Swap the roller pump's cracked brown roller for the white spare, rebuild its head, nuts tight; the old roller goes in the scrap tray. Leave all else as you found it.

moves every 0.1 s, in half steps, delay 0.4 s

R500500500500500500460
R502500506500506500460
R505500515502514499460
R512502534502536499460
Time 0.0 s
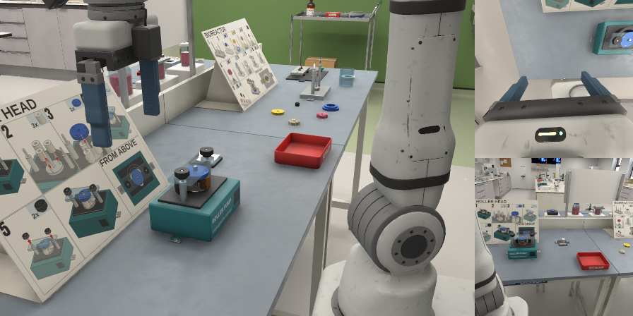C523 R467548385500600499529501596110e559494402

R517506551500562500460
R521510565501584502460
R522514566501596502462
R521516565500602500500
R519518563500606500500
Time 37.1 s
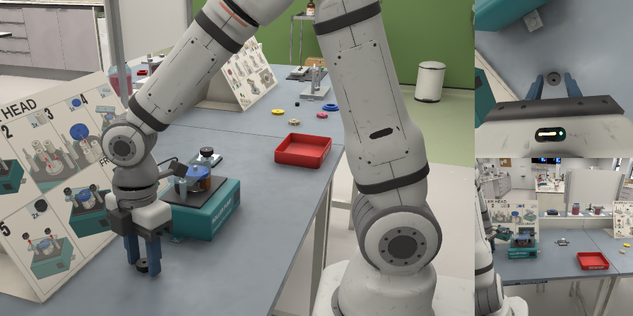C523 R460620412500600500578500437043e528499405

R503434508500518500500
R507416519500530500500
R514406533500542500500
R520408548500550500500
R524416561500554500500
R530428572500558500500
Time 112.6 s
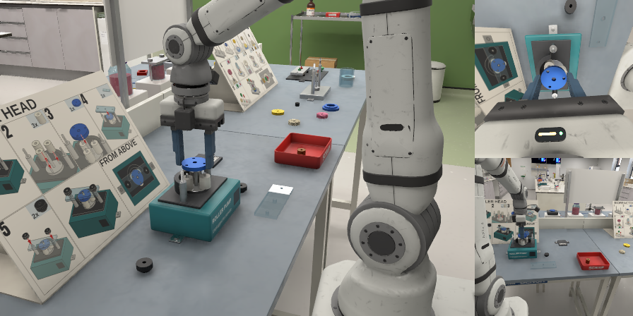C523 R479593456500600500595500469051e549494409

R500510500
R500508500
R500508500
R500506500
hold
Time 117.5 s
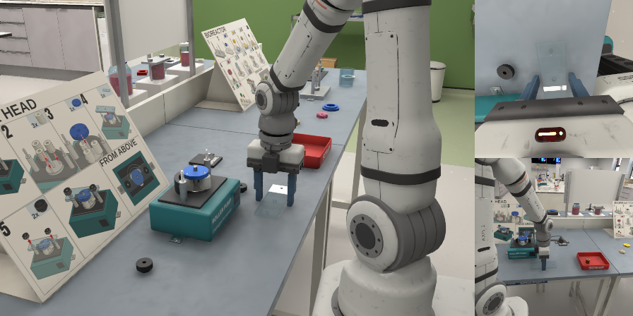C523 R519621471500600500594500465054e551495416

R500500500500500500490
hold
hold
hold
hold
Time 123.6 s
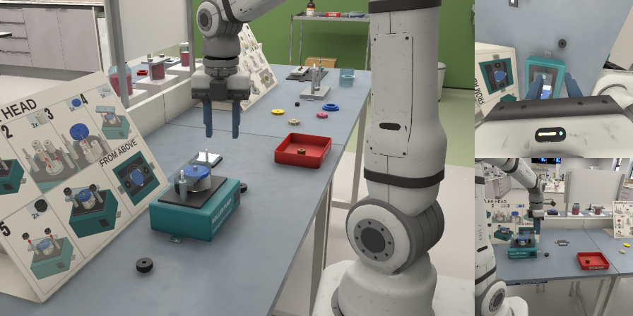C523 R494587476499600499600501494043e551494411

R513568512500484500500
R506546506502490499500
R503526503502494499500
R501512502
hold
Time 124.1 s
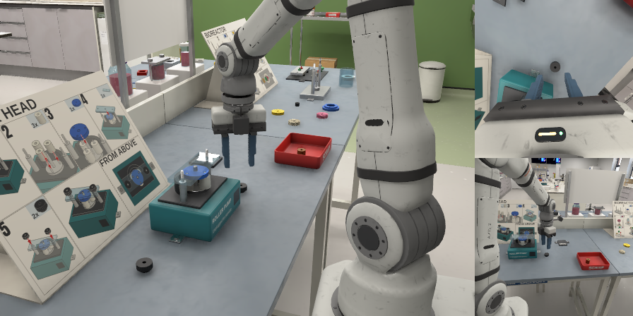C523 R500607483500600499599500516043e546496420

R500500500
hold
hold
hold
R500510500
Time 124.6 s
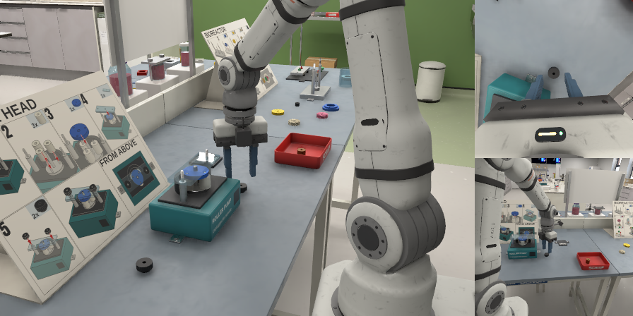C523 R501612484500600500598500520043e544497424

R502522499
R501534497
R499538498
R500530500
R500516500
hold
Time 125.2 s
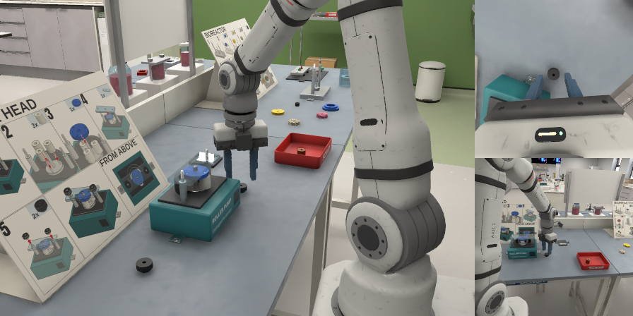C523 R501615484500600500598500520043e543498425

hold
R500500500500500500460
R500500500500500500460
R500500500500500500460
R501500502500500500463
hold
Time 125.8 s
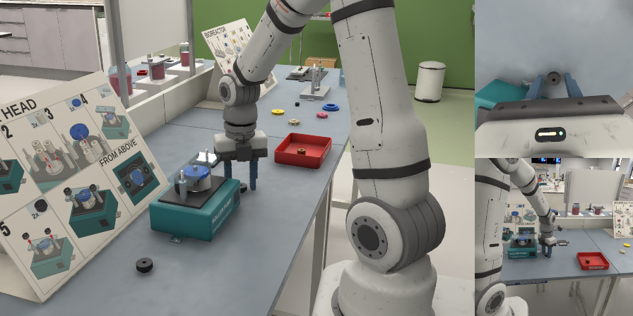C523 R501620484500600500598500520043e541499428

hold
hold
hold
R500488500500498500500
R499472498500496500500
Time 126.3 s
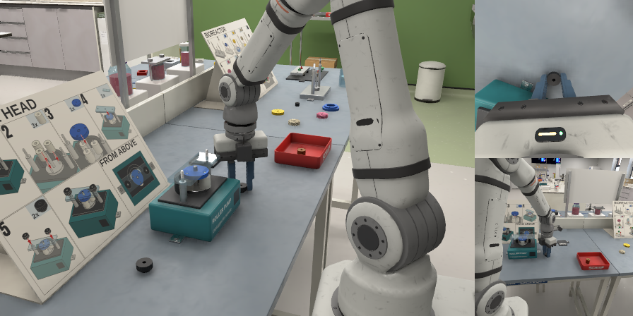C523 R501620484500600500598500520027e541499429

R499448498500488500500
R499426498500478500500
R497406499500466500500
R494392496500458500500
R491388493498452501500
R488388491498448501500
R486388490499444498500
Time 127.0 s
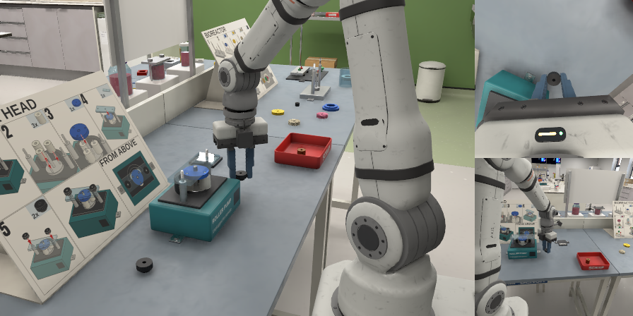C523 R501610484500600500596500528027e544497423

R482388485499442498500
R478390480500442500500
R475396477498442501500
R469410473498446501500
R463430469499452498500
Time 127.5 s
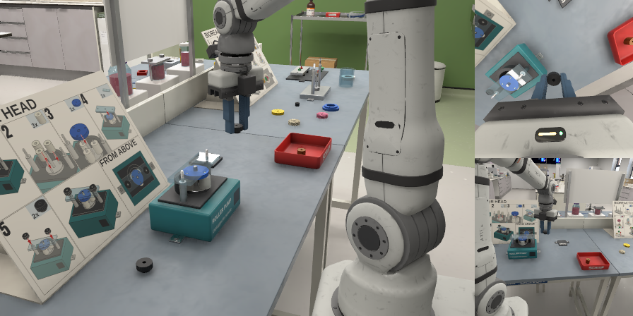C523 R498581482500600500574500567027e552494411

R461472468499460498500
R463514469500466500500
R470560477498462501500
R479588482498456501500
R487604488500456500500
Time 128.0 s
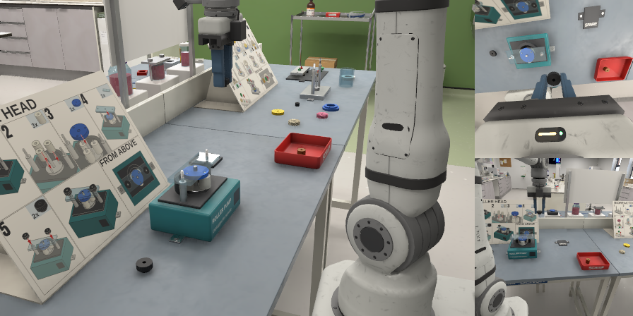C523 R490555474500600501529499596027e554494407

R493602492501462502500
R498586494501470502500
R500566500500480500500
R500542500500490500500
R500522500
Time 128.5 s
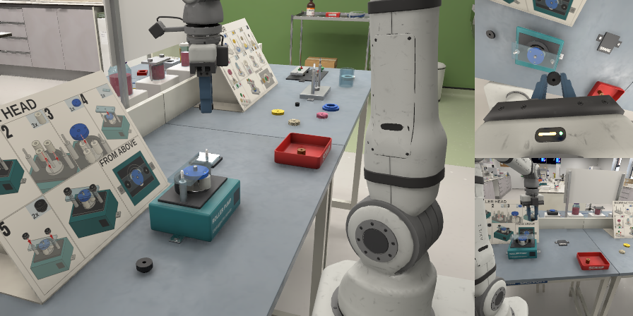C523 R484571469501600500496500600027e552494409

R500508500
R500500500500500500500
hold
hold
R500504500500512500500
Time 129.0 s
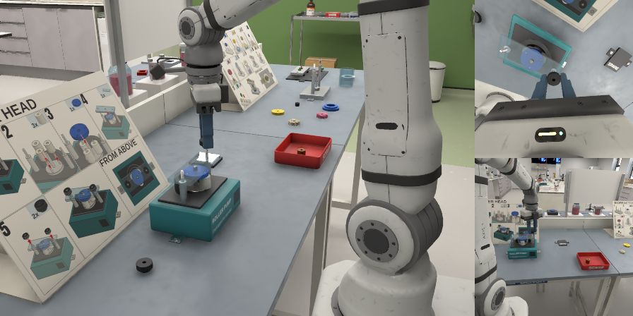C523 R484587469500600500480500598027e548495412

R500508500500524500500
R500508500500540500500
R500508500500552500500
R500508500500568500500
R499510498500580500500
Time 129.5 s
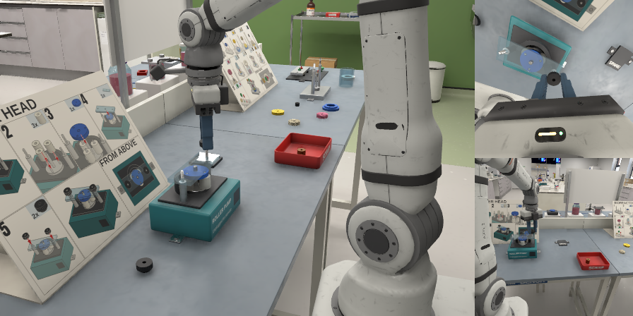C523 R484588469500600500488500599027e548495412

R499510498501592502500
R500510500501600502500
R500506500500606500500
R500504500500608500500
R500504500500610500500
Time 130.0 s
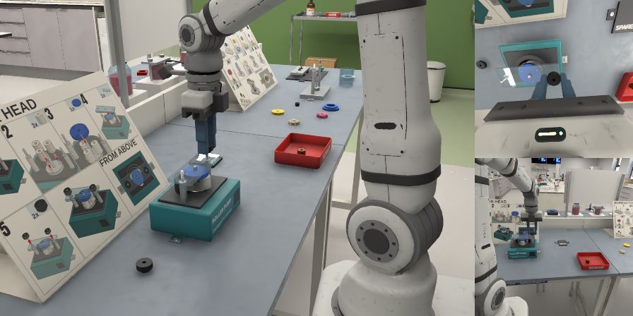C523 R484590469500600500543500590027e547495412

R498504501500612500500
R499504503500612500500
R499504503500610500500
R501504502500610500500
R501504502500610500500
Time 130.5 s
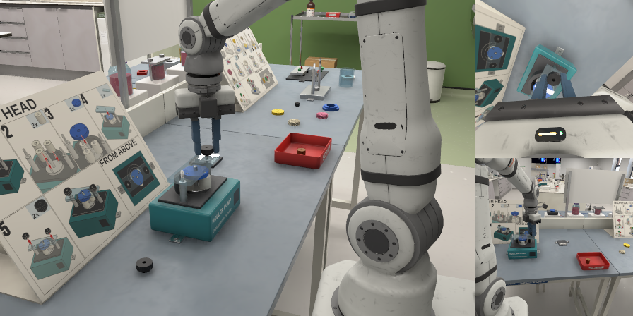C523 R484591468500600500600500505027e547495412

R501504502502612499500
R501504502500612500500
R501502502500610500500
R501502502502610499500
R501502502502610499500
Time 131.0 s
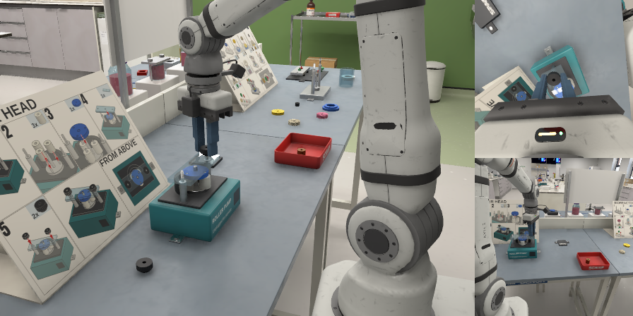C523 R483591468500600500565500424027e547495413

R501502502500604500500
R501502502500566500500
R501502502502526499500
hold
hold
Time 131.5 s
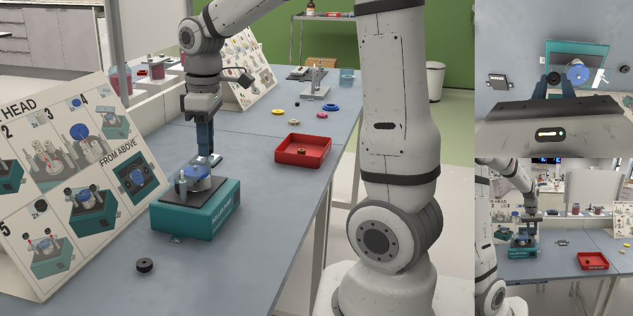C523 R483591469500600500471500404027e547495413

R501502502500498500510
R501502502500498500508
hold
hold
R499500498502492499500
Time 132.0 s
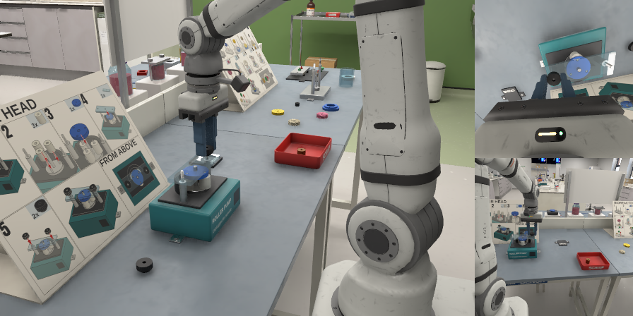C523 R483591469500600500452500412027e547495413

R502500499500450500500
R502498499500404500500
R502498499500382500500
R499498498500378500500
R500498500500378500500
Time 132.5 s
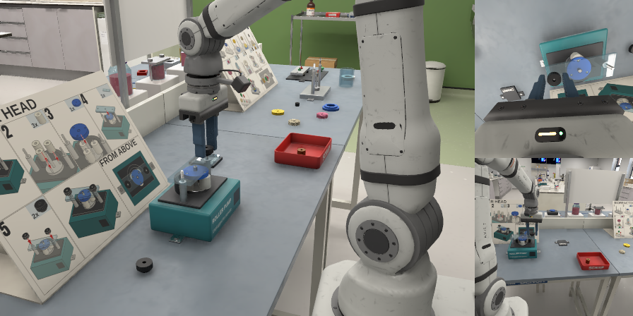C523 R483591469500600500465500406035e547495413

R501498502500378500500
R500500500499376498500
R500500500499376498500
R500500500500378500500
R500500500498378501500
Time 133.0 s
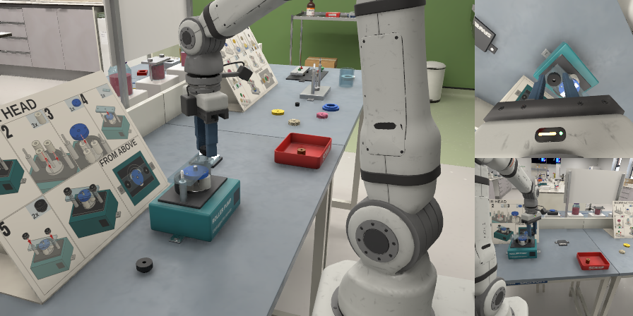C523 R484591469500600500568501426035e547495412

R500500500499376498500
R500500500499376498500
R500500500500378500500
R500500500500378500500
R500500500500378500500
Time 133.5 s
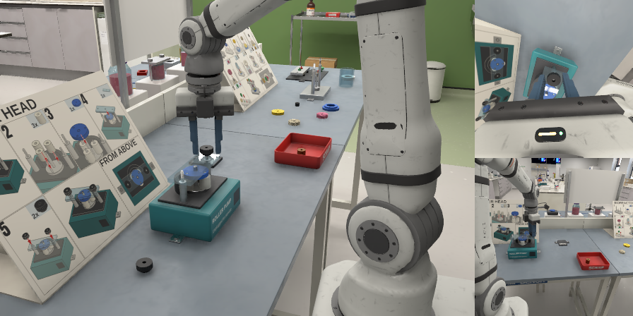C523 R484591469500600500598500518035e547495413

R500500500499378498500
R500500500499378498500
R500500500500376500500
R502500499498376501500
R502498499500378500500
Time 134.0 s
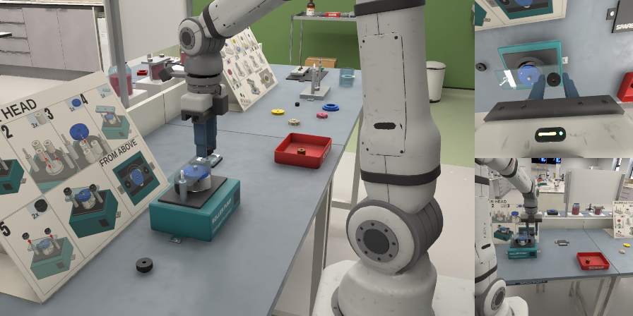C523 R484591469500600500516500599035e547495413

R498500501500378500500
R500500500500376500500
R500500500500376500500
R500498500500378500500
R500498500500378500500
